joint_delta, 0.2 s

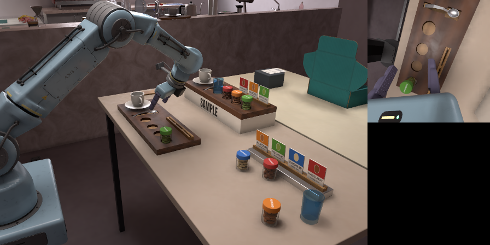R joints -7 48 14 76 1 79 43, 602 244 129, -27 46 -85, 86 51 0, 70. Torso joints 526. Base. Camera 179 -766 542, 40 81 -42, 89 -45 0

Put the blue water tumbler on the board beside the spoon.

R499501500498499501500500 B500448500
